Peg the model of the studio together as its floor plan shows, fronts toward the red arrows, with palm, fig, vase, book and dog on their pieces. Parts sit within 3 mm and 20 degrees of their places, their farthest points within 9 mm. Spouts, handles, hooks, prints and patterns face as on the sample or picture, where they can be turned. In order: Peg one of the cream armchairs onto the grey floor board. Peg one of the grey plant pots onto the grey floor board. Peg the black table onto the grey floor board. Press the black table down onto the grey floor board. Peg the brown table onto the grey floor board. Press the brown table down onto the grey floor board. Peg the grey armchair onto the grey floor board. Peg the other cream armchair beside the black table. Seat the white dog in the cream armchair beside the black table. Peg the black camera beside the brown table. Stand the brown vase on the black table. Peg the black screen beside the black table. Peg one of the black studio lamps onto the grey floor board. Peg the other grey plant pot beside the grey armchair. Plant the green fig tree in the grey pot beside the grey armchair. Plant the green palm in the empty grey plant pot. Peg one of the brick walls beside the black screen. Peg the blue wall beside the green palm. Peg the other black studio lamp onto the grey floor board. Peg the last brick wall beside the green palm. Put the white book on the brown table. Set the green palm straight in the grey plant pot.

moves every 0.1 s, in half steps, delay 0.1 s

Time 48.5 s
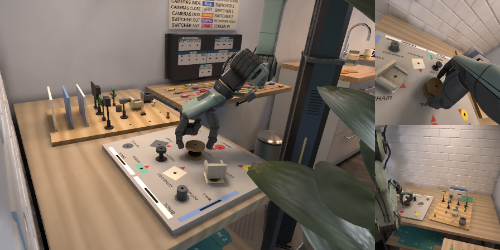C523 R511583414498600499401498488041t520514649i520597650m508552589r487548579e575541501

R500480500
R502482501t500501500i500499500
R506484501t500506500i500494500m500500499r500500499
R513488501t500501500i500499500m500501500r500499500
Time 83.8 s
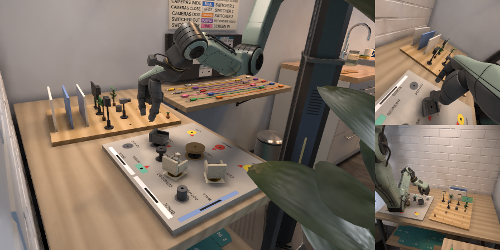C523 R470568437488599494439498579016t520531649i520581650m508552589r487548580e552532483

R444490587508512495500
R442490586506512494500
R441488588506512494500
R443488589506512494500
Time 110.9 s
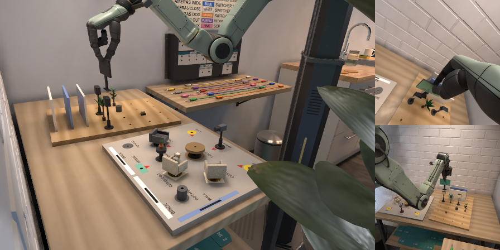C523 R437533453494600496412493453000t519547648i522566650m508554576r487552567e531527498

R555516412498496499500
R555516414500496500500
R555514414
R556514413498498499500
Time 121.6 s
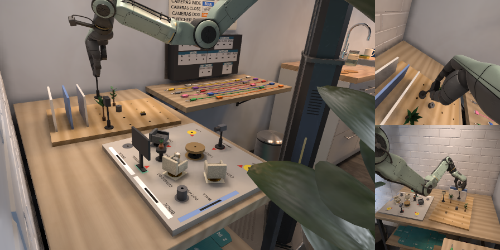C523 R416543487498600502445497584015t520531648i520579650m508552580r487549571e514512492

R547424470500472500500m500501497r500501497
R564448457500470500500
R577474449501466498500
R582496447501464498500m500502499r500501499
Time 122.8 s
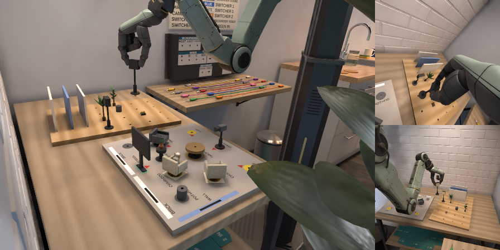C523 R461535457496600501402496521016t520531648i520579650m508554576r487551567e548534493

R568512455499466497500
R568512455498464499500
R567512457500464500500
R566510458500464500500
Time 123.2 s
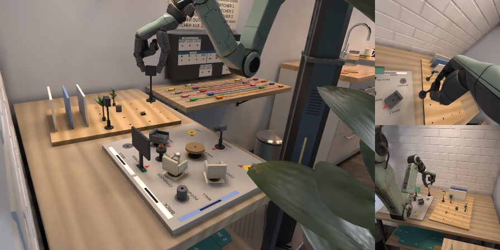C523 R476537448496600500400496495016t520531648i520579650m508554576r487551567e557537496

R567510457499466497500
R567512457499466497500
R567510457498464499500
R568510455498464499500
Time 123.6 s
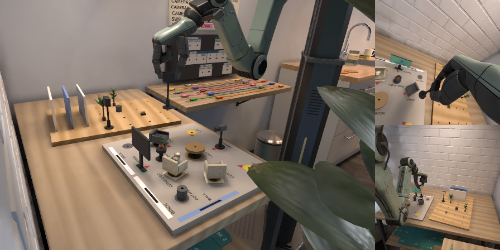C523 R491539438496600499405496468016t520531648i520579650m508554576r487551567e565540500

R568510455499466497500
R568512455499466497500
R571512454498464499500
R573512454498464499500
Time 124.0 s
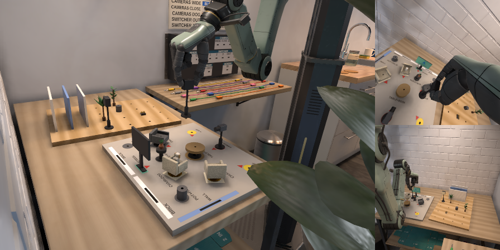C523 R507542428497600499417497444016t520531648i520579650m508554576r487551567e570541502

R574510452498466499500
R575512450498466499500
R579512448499464497500
R581512445499464497500
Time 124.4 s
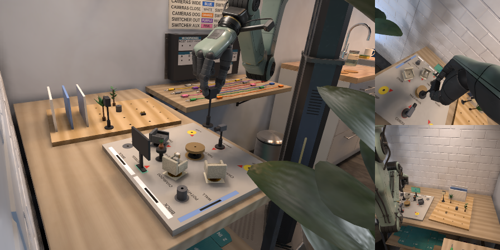C523 R524544417498600498435497424016t520531648i520579650m508554576r487551567e574541503

R582512443498466499500
R584518444500468500500
R582524447498470499500
R567538457499474497500
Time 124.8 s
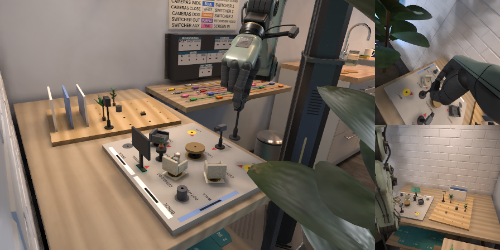C523 R542548405498600498455497411016t520531648i520579650m508554576r487551567e576541502

R545556469499480497500
R525560483498488499500
R510552492
R501534498
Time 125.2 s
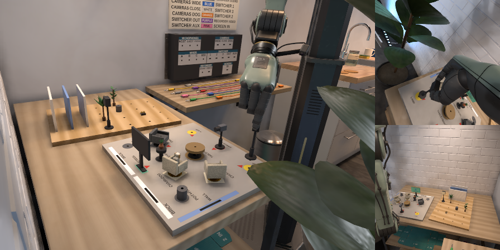C523 R549560401499600498465497407016t520531648i520579650m508554576r487551567e578542505

R499518502498500499500
hold
hold
hold
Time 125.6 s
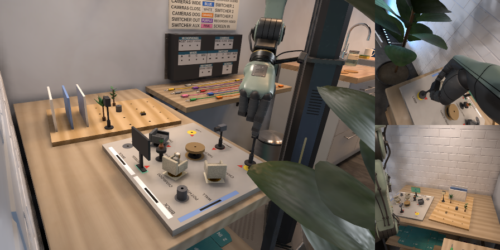C523 R549562401499600497465497407016t520531648i520579650m508554576r487551567e579542507

R500502500
R498508499
R498512499503500499500
R500512500
R500512500
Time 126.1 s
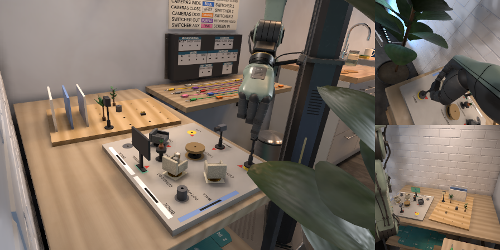C523 R549564401499600498465498406016t520531648i520579650m508554576r487551567e579542507

R500514500
R500514500
hold
R500508500
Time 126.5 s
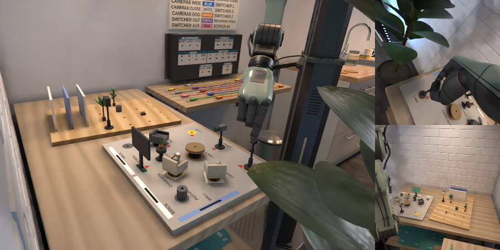C523 R549566401499600498465498406016t520531648i520579650m508554576r487551567e579542507

R500510500
R500512500
hold
R500512500
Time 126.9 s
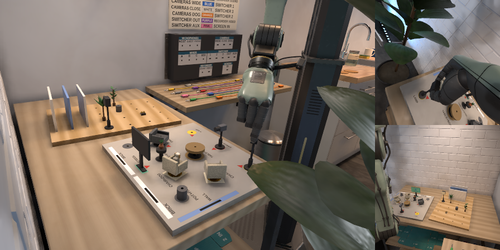C523 R549566400499600498465497407016t520531648i520578650m508554576r487551567e579542508

R500514500
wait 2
R499510502t501508498i501493498
R499506502t500499500i500499500
R500504500i500501500
R500500500
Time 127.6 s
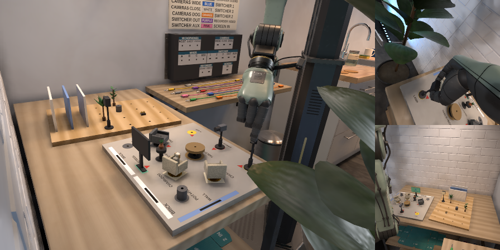C523 R549566401499600498465498406019t520529648i520580650m508554576r487551567e579542508

R500498500t500499500i500501500
R500492500i500501500
R500476500t500495500i499505500m500500501r500500501
R499460502t500493500i499509500m500499506r500498506
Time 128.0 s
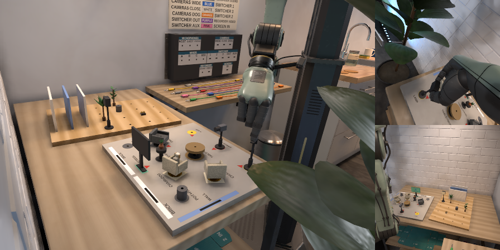C523 R549564401499600498465498407021t519528648i520582650m508554576r487551568e579542507

R489462510t500494500i499507500m500500507r500499506
R476472520500502500500t500501500i500501500m500500507r500499506
R457488535t500502500i500499500m500500507r500499506
R441502550500504500500t500503500i500498500m500498507r500498506
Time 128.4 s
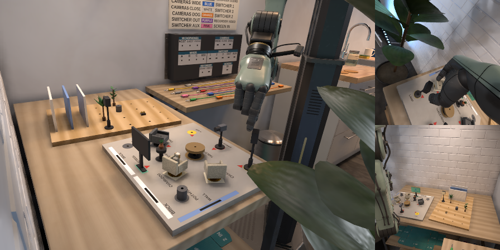C523 R543558405499600498464498407027t520525648i519587650m508554585r487549575e578542507

R430508560500506500500i500498500m500499505
R423506563500506500500t500506500i501493499m500499501r500500501
R422508565502508501500t500502500i500498500m500500501r500500501
R422508565502508501500t500504499i500495499m499500500r500501500
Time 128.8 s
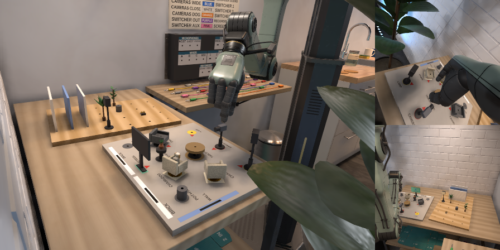C523 R527559418499600497459497409020t520529648i520583650m508552589r487548579e578543512

R421508566502508501500t500499500i500502500m500500501r500500501
R420510565502508501500i500501500
R421510564501510503500
R422508565501510503500
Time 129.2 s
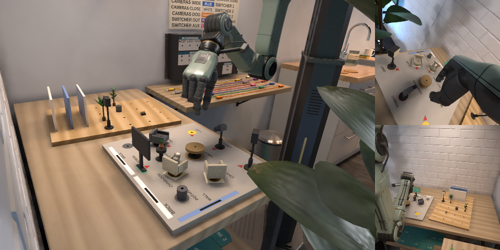C523 R510561433499600497454497411021t520528648i520584650m508552590r487548580e578543514

R422508565500508500500
R422508565500510500500
R422508565502510501500
R421506564502510501500
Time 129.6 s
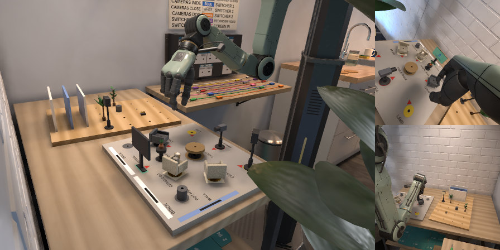C523 R492563447499600497448497415021t520528648i520585650m508552590r487548580e574542514

R421508566502510501500
R422508565501510503500
R422508565501510503500
R421506564502508501500
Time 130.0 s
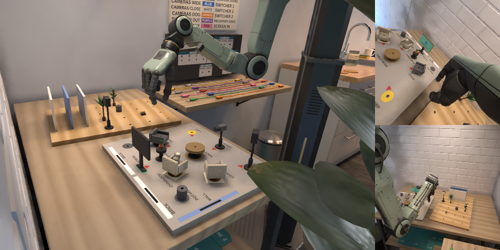C523 R475565462498600497442496419021t520528648i520585650m508552590r487548580e566541513

R422508565502508501500
R422508565502510501500
R422508565502510501500
R422506565501508503500
